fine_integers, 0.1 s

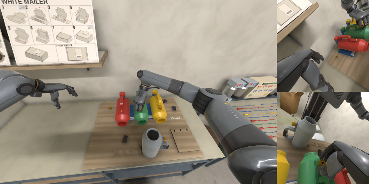R 557 -63 196, -1 1 -100, -81 58 1, 22, tips 17 26 123, 25 64 124, 6 65 124, -13 40 67. L 539 365 337, 0 0 -100, -91 42 0, 87, tips 17 5 123, 28 -98 125, 6 -99 125, -17 -99 121. Base. Head -5 41. Camera 135 -6 723, 75 -7 -66, -9 -100 0
55708,-6268,19621,14301,-27891,-157,2177,1701,2618,12325,2508,6429,12447,560,6463,12413,-1312,4043,6670,53929,36519,33657,-16823,26466,36,8712,1698,516,12330,2830,-9839,12500,560,-9853,12498,-1725,-9895,12136,0,0,0,-860,7207

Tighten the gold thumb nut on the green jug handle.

55694,-6454,19587,10745,-29485,17,0,1993,5531,11172,2409,5183,11948,560,5308,11863,-1312,4043,6469,53866,36415,33722,-16819,26462,32,8732,1727,610,12393,2839,-9887,12495,560,-9833,12499,-1701,-9916,12133,2,0,-5,-845,7209
